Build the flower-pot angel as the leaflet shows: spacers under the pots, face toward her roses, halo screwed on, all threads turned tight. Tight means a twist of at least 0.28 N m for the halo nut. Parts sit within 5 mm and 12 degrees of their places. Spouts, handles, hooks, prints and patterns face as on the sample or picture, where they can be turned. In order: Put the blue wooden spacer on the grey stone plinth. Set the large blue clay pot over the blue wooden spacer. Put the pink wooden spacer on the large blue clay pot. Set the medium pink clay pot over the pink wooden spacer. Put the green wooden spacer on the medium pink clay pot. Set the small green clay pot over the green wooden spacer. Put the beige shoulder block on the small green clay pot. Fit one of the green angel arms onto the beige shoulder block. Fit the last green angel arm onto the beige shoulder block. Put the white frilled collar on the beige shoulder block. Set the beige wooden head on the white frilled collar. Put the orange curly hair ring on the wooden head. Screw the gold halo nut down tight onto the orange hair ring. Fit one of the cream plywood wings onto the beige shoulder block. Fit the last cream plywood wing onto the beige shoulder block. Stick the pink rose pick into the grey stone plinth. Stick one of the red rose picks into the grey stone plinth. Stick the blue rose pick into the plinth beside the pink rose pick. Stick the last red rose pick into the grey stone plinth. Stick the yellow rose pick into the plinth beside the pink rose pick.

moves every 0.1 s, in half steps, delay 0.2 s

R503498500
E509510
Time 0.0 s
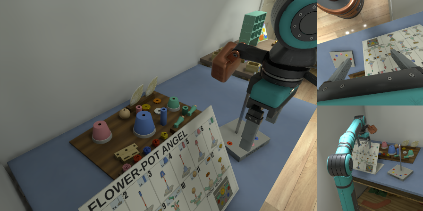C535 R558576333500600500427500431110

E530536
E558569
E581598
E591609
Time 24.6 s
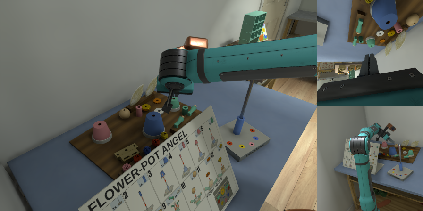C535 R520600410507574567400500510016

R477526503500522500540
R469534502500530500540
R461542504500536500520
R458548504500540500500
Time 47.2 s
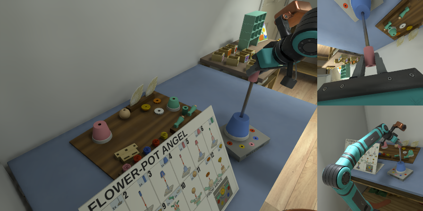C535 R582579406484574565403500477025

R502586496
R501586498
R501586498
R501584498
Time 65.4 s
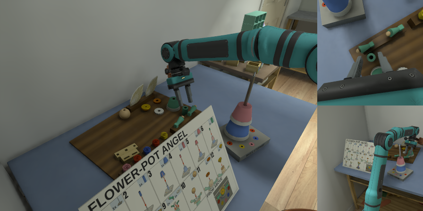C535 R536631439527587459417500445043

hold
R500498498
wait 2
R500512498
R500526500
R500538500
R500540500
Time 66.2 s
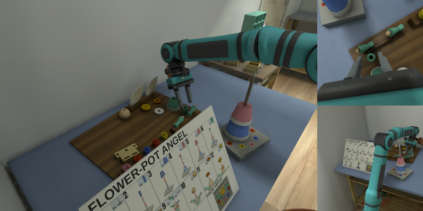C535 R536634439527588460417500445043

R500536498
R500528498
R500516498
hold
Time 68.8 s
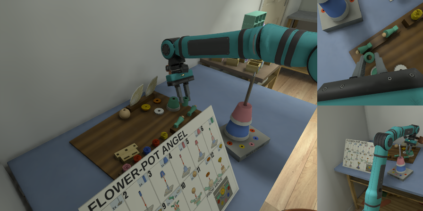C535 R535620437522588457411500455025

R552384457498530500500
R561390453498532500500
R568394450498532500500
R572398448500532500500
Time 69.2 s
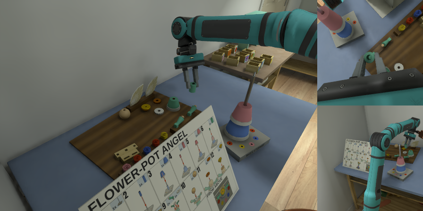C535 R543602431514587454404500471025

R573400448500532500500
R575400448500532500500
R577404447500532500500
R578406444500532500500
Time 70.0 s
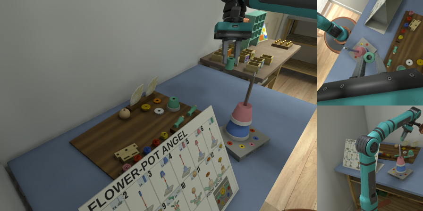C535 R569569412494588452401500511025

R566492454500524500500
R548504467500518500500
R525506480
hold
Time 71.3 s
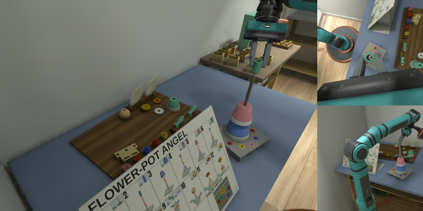C535 R583571403486587453404500529025

R502540499
R500554497
R500570497
R500580497
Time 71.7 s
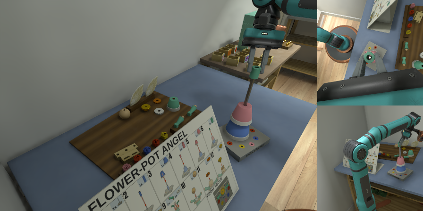C535 R583577403486587453404500529025

R502586499
R502584499
R502574499
R502558499
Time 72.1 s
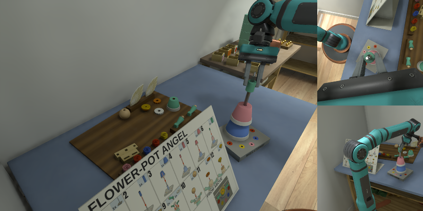C535 R583593403486587453404500529025

R502540499
R502528499
hold
R500506497
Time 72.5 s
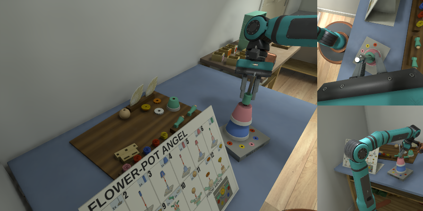C535 R583602403486587453404500529025

hold
hold
R500500497500500500510
hold
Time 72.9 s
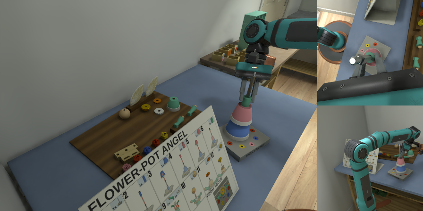C535 R583603403486587453404500529025

hold
hold
R503490508
R507480520
R513468538
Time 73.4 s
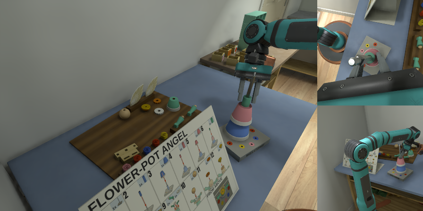C535 R583603403486587453404500529035

R515456551502500499500
R508458561508500497500
R494470566518500494500
R478488567528500491529
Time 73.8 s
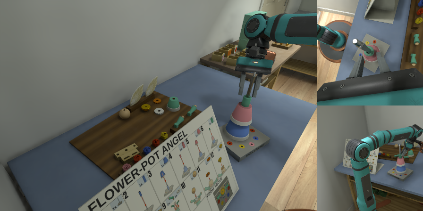C535 R585598410486588454404500529035

R464500568537500489500
R454508567542500488500
R444516563546500488500
R434522559545500487500
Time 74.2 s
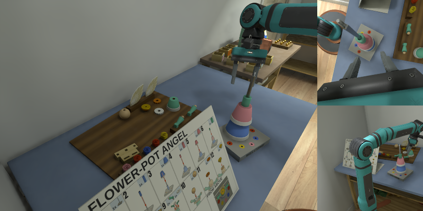C535 R580596424492596472404501529064

R427528554545500488500
R422534550545500488500
R417538547545500487500
R412542545544500488500
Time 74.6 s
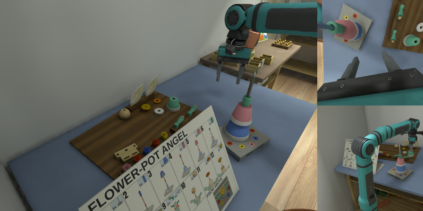C535 R568601434500600499404501529064

R409546541546500489500
R407550539545498488500
R406556540547498488500
R404560538545500488500
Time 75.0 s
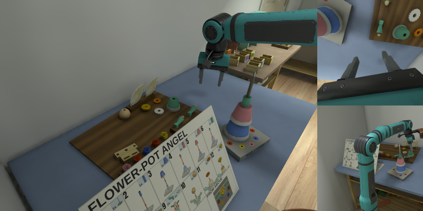C535 R552609442508596525404501529064

R402562538544500490500
R406560534541500488500
R412556531539498490500
R427546524532498491500
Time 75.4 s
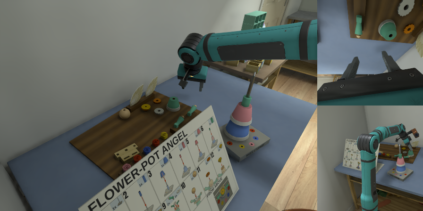C535 R535620449516585550404501529064

R446534518526498494500
R466520513518500498500
hold
hold
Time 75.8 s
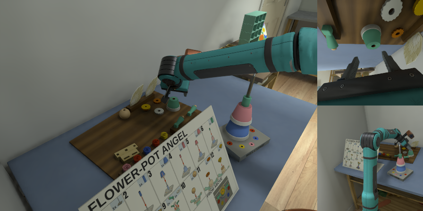C535 R524627453519575563404500528064

R502498500500500500500
hold
hold
R502510500
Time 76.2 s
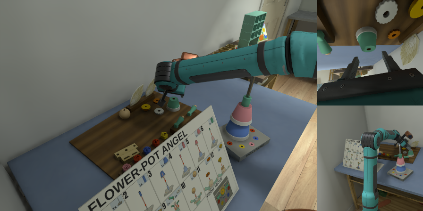C535 R523627453519574564404500529064

R502522500
R502534500
R502536500
R502534500
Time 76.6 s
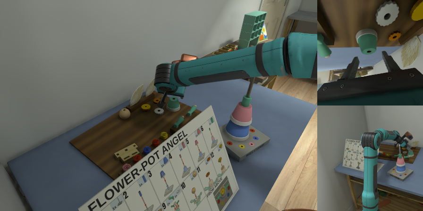C535 R523632453519574564404500529064

R502526500
R502514500
hold
hold
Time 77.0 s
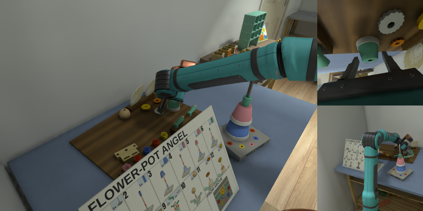C535 R523636453519574564404500529064

R502498498500500500494
hold
R502498500500500500494
hold
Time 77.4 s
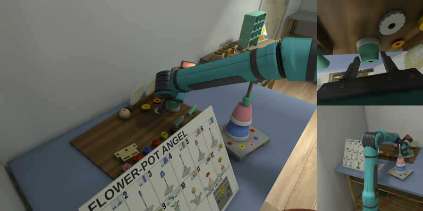C535 R523636453519574564404500529058

R502498500500500500494
hold
R502498498500500500494
hold
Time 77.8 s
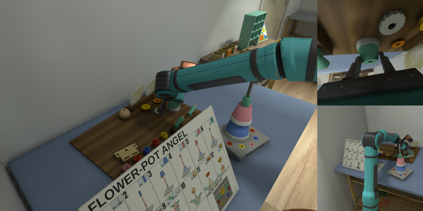C535 R524636453519574564404500529049

R502498500500500500494
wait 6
R504480500
R508460496
R521440483
R537428469
R556416454
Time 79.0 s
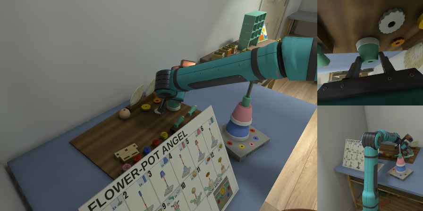C535 R524633453520574564404500529049

R568404445
R574398439
R574396439
R574398438
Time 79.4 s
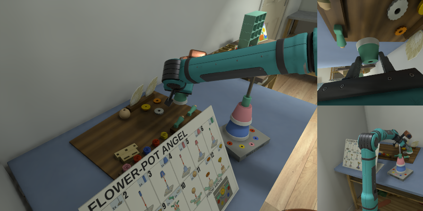C535 R533618445519574564404500528049

R574398438
R574398438
R574396437
R574396440
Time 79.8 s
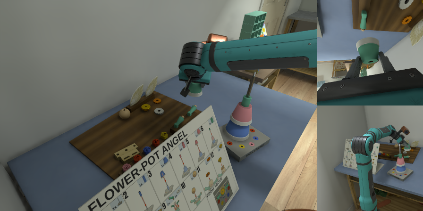C535 R546601434519574564404500529049

R574396438
R574398437
R574400439
R570404444
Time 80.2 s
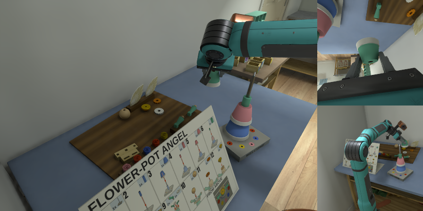C535 R559583423519574564404500528049

R562414448
R549432458
R535452469
R519472483
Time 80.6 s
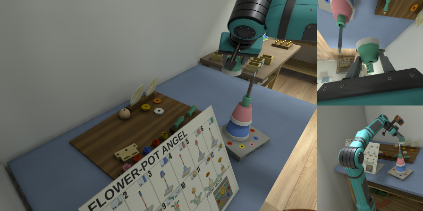C535 R571567414519574564404500529049

hold
hold
hold
hold
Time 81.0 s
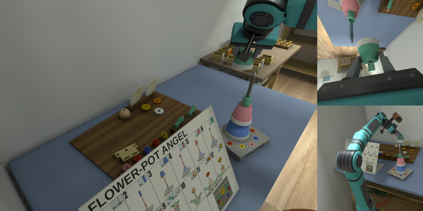C535 R574562411519574564404500529049

R518496489
R535498479
R551504468
R553512466
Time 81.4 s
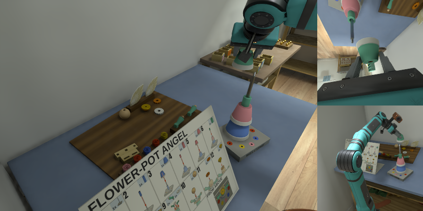C535 R577562409519574564404500529049

R539528475
R524540485
R510550496
R504552498
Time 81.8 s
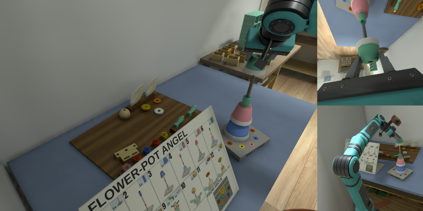C535 R583568405519574564404500529049

R502546498
R502540498
R502534498
R500528498
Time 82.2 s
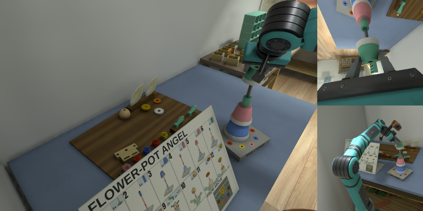C535 R584576405519574564404500529049

R500526498
R502528498
R502538498
R502550498
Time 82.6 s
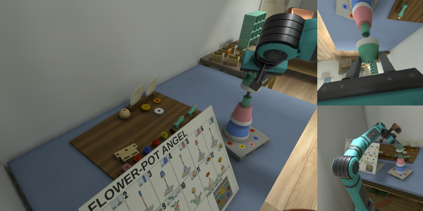C535 R583581405519574564404500529049

R502566498
R502572498
R502566498
R502554498
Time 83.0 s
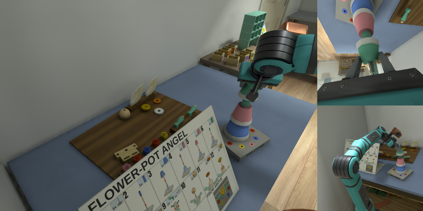C535 R584593405520574564404500529049

R500538498
R502526498
R500512500
R502504500
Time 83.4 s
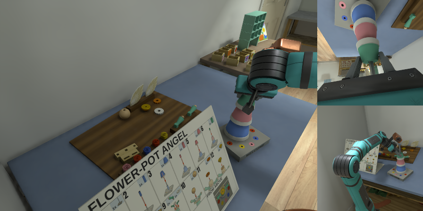C535 R584600405519574564404500529049

hold
hold
R502500498502500500514
hold
hold
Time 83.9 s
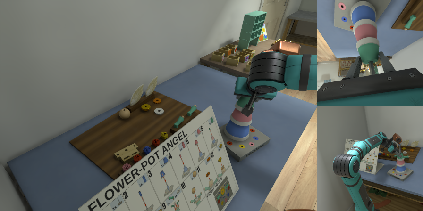C535 R584600405519574564404500529059

hold
R498490492
R495480478
R488466460
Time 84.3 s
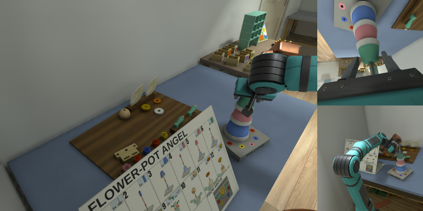C535 R583600405519574565404500529063

R484454447500498500500
R470450447496492500500
R450450458492482500500
R431458474488472502497
